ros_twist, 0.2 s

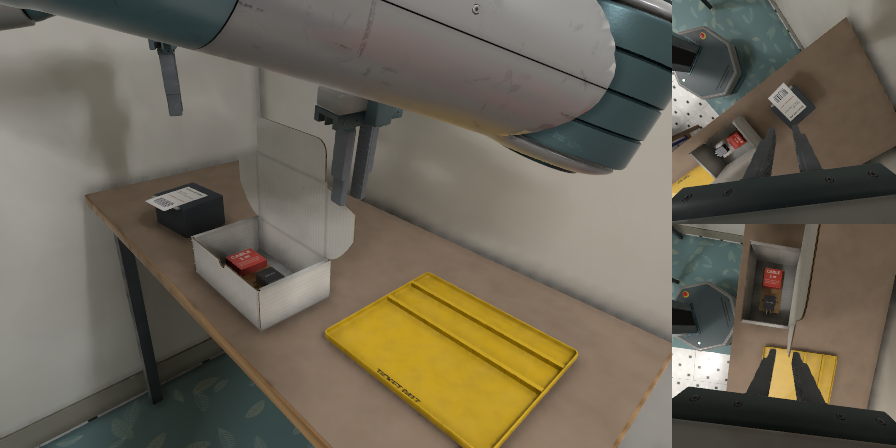R 609 -270 233, 4 11 -99, 94 -35 0, 30. L 714 182 282, 0 -5 -100, 74 67 -3, 30. Base. Camera 33 -536 502, 80 40 -46, 46 -89 4

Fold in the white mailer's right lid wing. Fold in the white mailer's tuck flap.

right_twist: {linear: {x: 0.013, y: -0.006, z: 0.003}, angular: {x: 0.02, y: 0.01, z: 0.00}}
right_gripper: {position: 0.030}
left_twist: {linear: {x: 0.042, y: -0.123, z: 0.086}, angular: {x: -0.05, y: -0.06, z: -0.72}}
left_gripper: {position: 0.030}
cmd_vel: {linear: {x: 0.000, y: 0.000}, angular: {z: 0.00}}
